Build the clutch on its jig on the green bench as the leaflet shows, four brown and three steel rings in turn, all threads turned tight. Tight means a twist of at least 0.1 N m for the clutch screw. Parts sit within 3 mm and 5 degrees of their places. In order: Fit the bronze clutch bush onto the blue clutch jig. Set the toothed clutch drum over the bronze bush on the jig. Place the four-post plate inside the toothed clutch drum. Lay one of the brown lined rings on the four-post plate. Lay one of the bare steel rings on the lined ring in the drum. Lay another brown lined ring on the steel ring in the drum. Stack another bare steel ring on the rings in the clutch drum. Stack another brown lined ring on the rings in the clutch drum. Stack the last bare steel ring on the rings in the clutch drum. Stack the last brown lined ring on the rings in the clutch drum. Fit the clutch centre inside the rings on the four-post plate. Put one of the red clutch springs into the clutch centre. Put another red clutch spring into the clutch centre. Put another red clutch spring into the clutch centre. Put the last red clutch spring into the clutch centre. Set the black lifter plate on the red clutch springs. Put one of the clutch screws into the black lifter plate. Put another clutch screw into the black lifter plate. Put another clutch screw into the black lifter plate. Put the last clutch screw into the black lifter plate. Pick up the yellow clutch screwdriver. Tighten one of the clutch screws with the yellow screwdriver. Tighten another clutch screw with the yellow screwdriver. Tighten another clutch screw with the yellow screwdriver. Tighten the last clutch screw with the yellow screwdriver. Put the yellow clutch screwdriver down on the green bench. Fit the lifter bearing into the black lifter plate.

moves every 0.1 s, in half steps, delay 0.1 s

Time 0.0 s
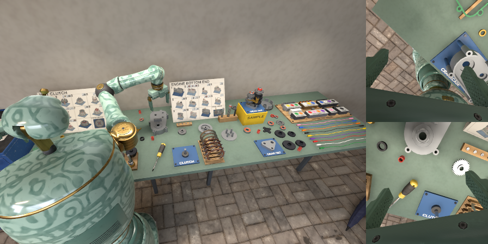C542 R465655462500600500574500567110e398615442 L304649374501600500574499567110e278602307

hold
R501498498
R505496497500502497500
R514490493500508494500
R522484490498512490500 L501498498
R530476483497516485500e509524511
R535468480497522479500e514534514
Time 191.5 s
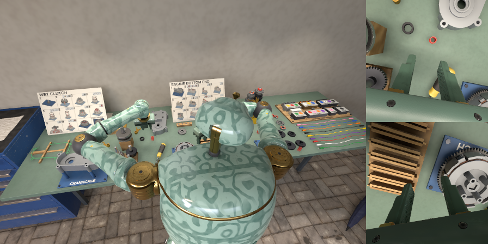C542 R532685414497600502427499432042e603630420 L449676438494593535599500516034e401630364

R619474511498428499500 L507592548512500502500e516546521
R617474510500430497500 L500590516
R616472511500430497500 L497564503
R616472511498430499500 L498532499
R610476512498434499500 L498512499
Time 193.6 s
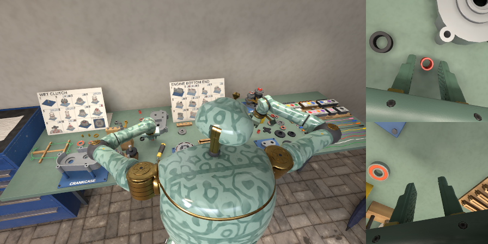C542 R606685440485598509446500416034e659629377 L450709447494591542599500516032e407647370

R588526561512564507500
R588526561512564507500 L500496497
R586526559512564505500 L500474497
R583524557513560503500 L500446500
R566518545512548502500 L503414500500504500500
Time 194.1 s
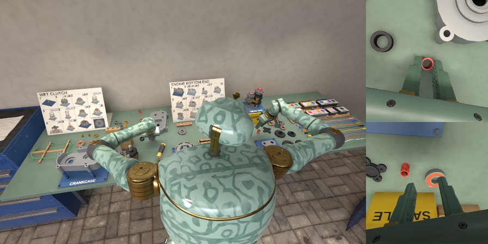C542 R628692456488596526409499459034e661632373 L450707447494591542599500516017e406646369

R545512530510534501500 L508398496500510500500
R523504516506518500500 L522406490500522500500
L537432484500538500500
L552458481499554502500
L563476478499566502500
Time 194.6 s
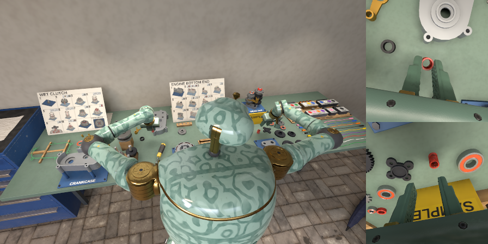C542 R639695463494594534401500485034e660633374 L454686445500590543600500500017e404637369

L569488474498572499500
L569496471498574499500e502506501
L568500469498574499500e506506508
L568502469500572500500
L565500469498572499500
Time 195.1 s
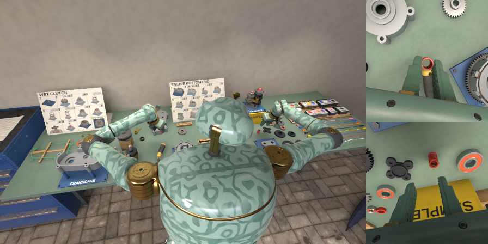C542 R638695463494594534401500484034e660633374 L471683438524591534581500441017e405638370

L565498469498574499500
L564500468500574500500
L564500468500572500500
L562500466500572500500
L562498466500572500500
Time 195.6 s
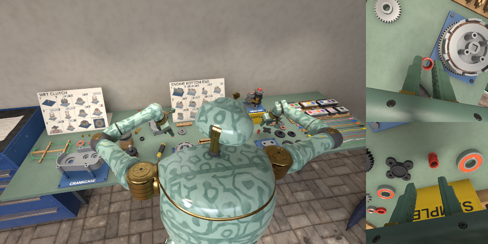C542 R638695463495594534401500484034e660633374 L488683430540591512529500404017e411641376

L560498466500572500500
L560498466498572499500
L560500466500572500500
L555502468500570500500
L541512477500552500500
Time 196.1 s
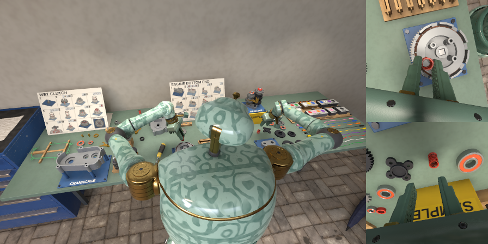C542 R638695463495594534401500484034e660633374 L504683421539591485465500406017e424643387

L524522487500532500500
L509518492
L501508496500504500500
hold
L500500500
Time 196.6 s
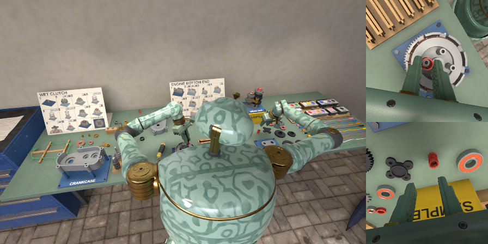C542 R638695463495594534401500484034e660633374 L510686418534591475441500419017e431645392

hold
L498500499
L495502496
L497506497
L498510499
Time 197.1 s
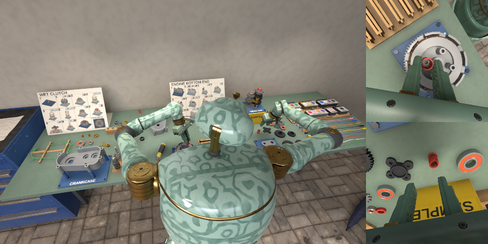C542 R638695463494594534401500484034e660633374 L510687418534591475441500419017e431645391

L500510500
L500510500503500500500
L498510499
L498510499
L498510499
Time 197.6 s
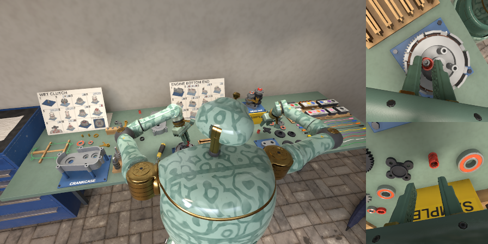C542 R638695463494594534401500484034e660633374 L510689418534591476441501419017e431647391

L500510500
L500510500
L498510499
L498510499
L498510499
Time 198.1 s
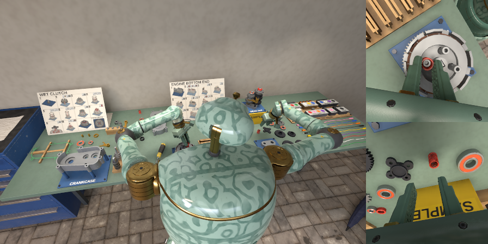C542 R638695463494594534401500484034e660633374 L510692418534591476441501419017e431649390

L500510500
L500508500
L498508499
L498508499
hold
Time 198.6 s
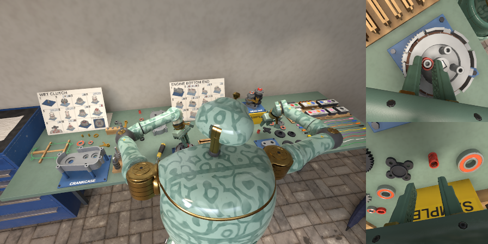C542 R638695463494594534401500484034e660633374 L510695418534591476441501419017e431651390

hold
hold
R494500492 L500500500500500500510
R489500485 L500498500500500500508
R487500484 L500480497
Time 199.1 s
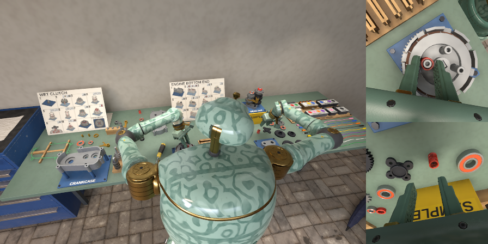C542 R638695463494594534401500484034e660633374 L510696418534591476441501419027e431651390

R489498485 L494460495500496500500
L467450490500482500500
L436450483500466500500
L410456477500454500500
L400462473500450500500
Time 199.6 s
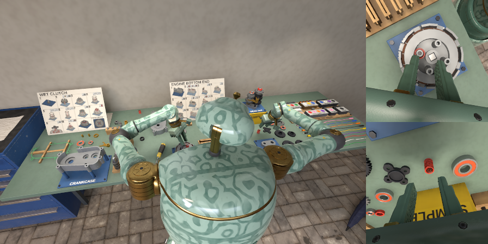C542 R636695460494594534401500484034e661633372 L503687416537591480451501413025e423646386

L394464474500446500500
L396466475500446500500
L398468475497448500500
L406470475497452500500
L429478482500464500500
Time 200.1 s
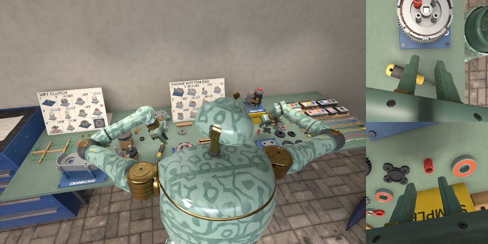C542 R636695460494594534401500484034e661633372 L477678410542591499496501400025e400638362

L452484489500476500500
L477492493
L491498498499496502500
hold
hold
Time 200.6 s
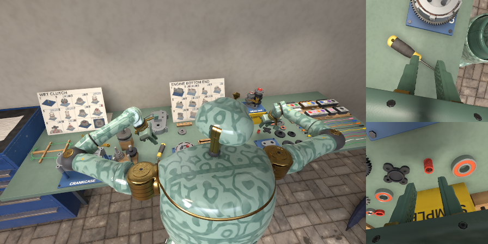C542 R636695460494594534401500484034e661633372 L466674407541591507515501401025e395635350

R498518506
R494538513
R492552519e487504531
R492554519
R495544512501500498500
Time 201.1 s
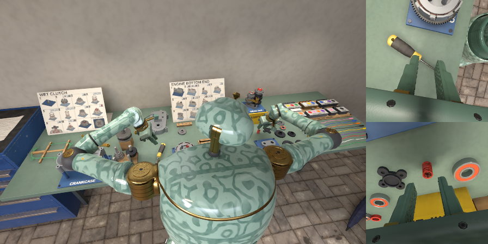C542 R635702462494594533401499484034e659634376 L466674407541591507515501401025e395636350

R499534502
R501518498
R500506500500500500466
hold
hold
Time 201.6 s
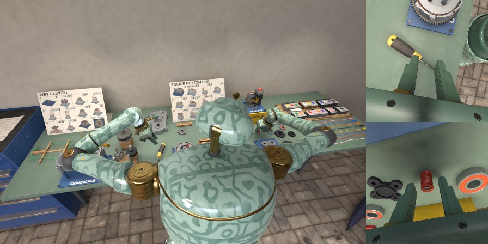C542 R634710464495594534401500484029e658635379 L466674407541591507515501401025e395636350

hold
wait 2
R501494498
R500474497
R497448497
R485416496500496500500
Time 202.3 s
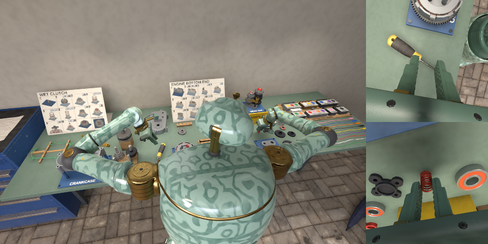C542 R634706464495594534401500484017e658635378 L466674407541591507515500401025e395636350

R469400490500486500500
R433420477499468502500
R395452466499450502500
R372478460500438500500
R366490458500436500500
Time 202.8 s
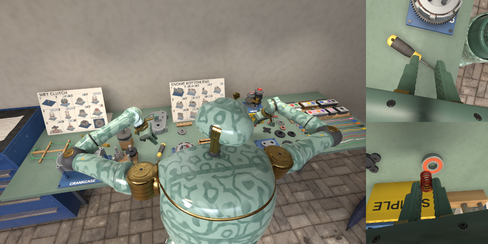C542 R618688459487594532409501460017e659631376 L466674407541591507515501401025e395636350

R366494455499434502500e483492533
R367494453499434502500e477490543
R365494452499434502500
R367496453497436500500
R368492455497436500500
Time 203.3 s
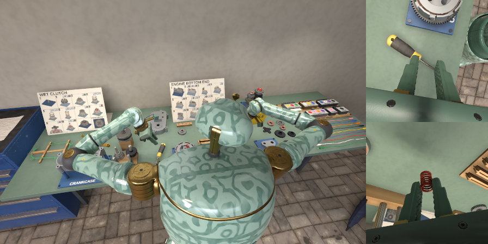C542 R584687446472594519446500416017e655630385 L466674407541591507515500401025e395636350

R368494452499436502500
R371494452499436502500
R371494452500436500500
R370494453500436500500
R371494452499436502500
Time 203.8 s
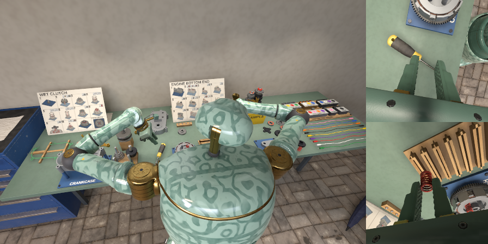C542 R551685434467594500500500400017e639628403 L466674407541591507515501401025e395636350

R372494453499436502500e389488561
R375494453500438500500
R374494451500436500500
R377496454500438500500
R380494456500440500500
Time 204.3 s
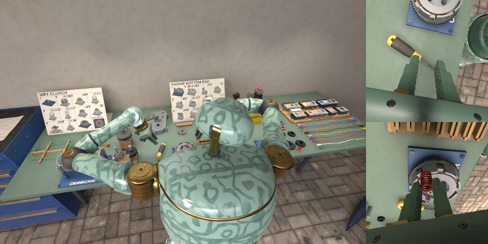C542 R519684421473594481554499416017e609625418 L466674407541591507515500401025e395636350

R389496459499444502500
R422508468499460502500
R459520484502478501500 L501498498
R487518497502492501500
hold
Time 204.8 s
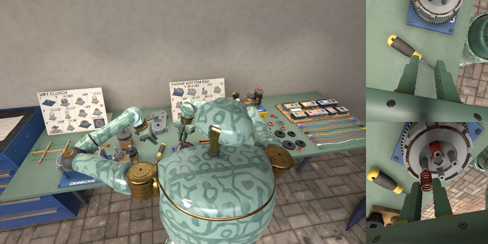C542 R499686413481594472581499441017e582625421 L466674407541591507515501401025e395636350

R500500500
hold
R501500498
R503504500500498500500
R504508501499496502500
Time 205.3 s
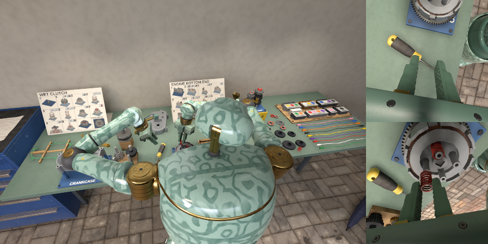C542 R499686414481594472581499441017e581626421 L466674407541591507515501401025e395636350

R502508501
R502510501
R501510498
R501512498
R500500500500500500500
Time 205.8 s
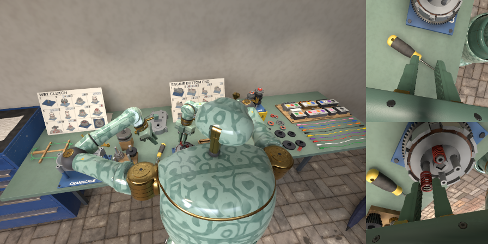C542 R499688414480594471582500442017e582627421 L466674407541591507515501401025e395636350

R501500498
hold
hold
R501500498
hold
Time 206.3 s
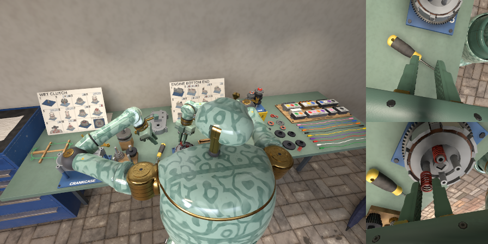C542 R499688414480594471582500442017e582627421 L466674407541591507515501401025e395636350

hold
R501494498501500498500
R501488498
R501486498
hold
hold
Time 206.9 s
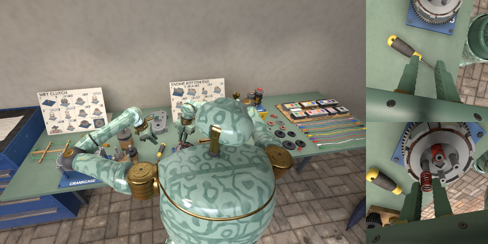C542 R499686414481594472582499442017e582626421 L466674407541591507515501401025e395636350

hold
hold
R501502498
R501506498500502500500
R501510498
R500510500
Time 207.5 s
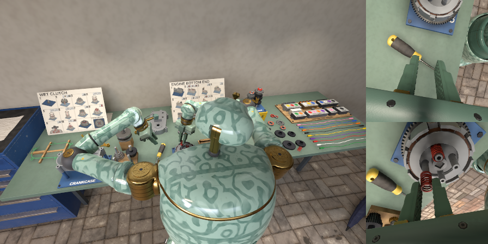C542 R499687414481594472581499442017e582626421 L466674407541591507515501401025e395636350

R500510500
R500510500
R500510500
R500510500
R502510501
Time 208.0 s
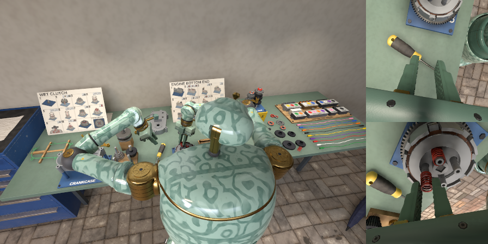C542 R499690414481594471581499442017e582628421 L466674407541591507515501401025e395636350

R502510501
R500510500
R500510500
R500510500
R503510500
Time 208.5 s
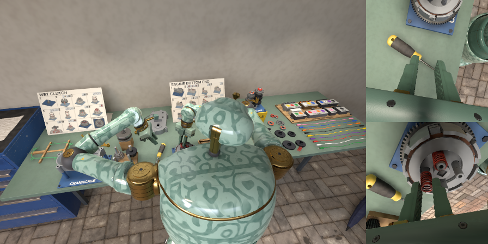C542 R499693414481594471581499442017e582630421 L466674407541591507515501401025e395636350

R503510500
R502510501
R500510500
R500510500
hold
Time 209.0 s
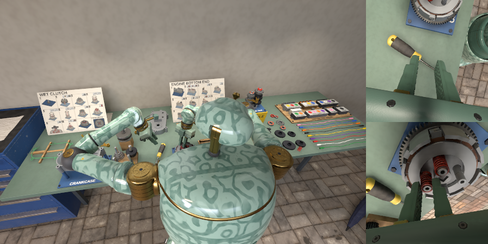C542 R499695414481594471581499442017e582631421 L466674407541591507515501401025e395636350

hold
hold
R502498501500500500510
R502498501500500500508
hold
hold
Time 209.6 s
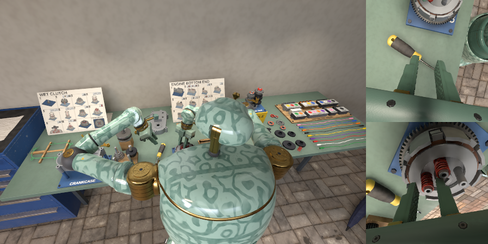C542 R499696414481594471581499442026e582631421 L466674407541591507515501401025e395636350

R500494497
R500474497
R507454498500502500500
R540446499500512500500
R574452499500524500500
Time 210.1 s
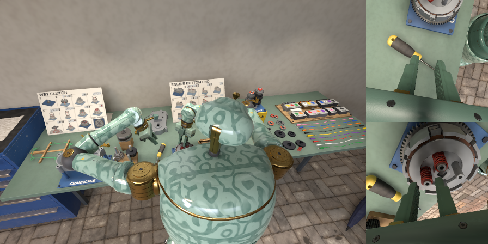C542 R500691414481594472581499441025e582629421 L466674407541591507515501401025e395636350

R602468503500532500500
R620488504500538500509
R626498502500540500500
R626500502499540502500
R626500502497540500500
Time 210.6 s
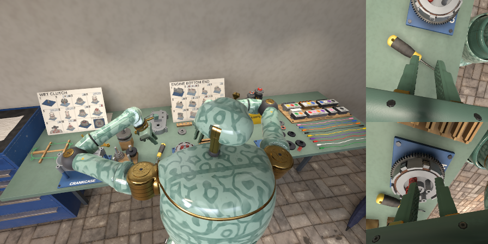C542 R525684415473594479561500421025e612625417 L466674407541591507515501401025e395636350

R628502503498542499500
R631502503498542499500
R629502502498540499500
R629500502498540499500
R629500502501540498500
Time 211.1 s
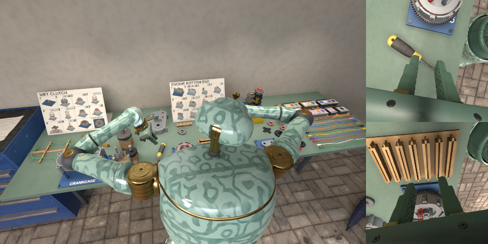C542 R558684416467594489529500404034e645627397 L466674407541591507515501401025e395636350

R629500502501542498500
R631500503498542499500
R631500503498540499500
R631502503498540499500
R629502502498542499500
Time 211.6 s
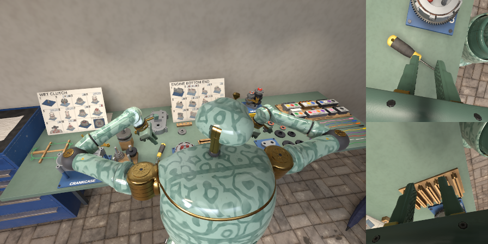C542 R590684418465594502493500400034e663631367 L466674407541591507515501401025e395636350

R631502503498542499500e516514406
R632500501501540498500e508516416
R632502501501540498500e503516424
R632500501498542499500e500512438
R632502501498542499500
